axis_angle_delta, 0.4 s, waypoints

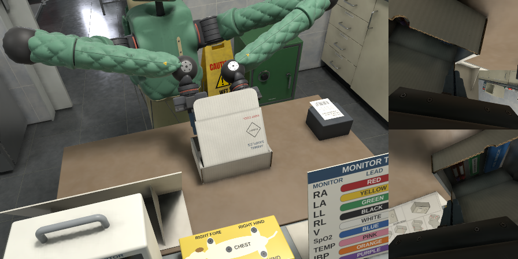R 741 -80 145, 63 -8 -77, 22 97 8, 2. L 762 122 126, 88 -2 -48, -2 100 -8, 2. Base. Camera 1475 -290 832, -72 20 -67, 34 94 -8

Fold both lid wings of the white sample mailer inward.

right position: 0.0 0.0 -0.2; rotation: -0.34 -0.87 -0.36 0.7; gripper: 0.0
left position: 0.0 0.0 -0.3; rotation: 0.95 0.02 0.30 0.5; gripper: 0.0
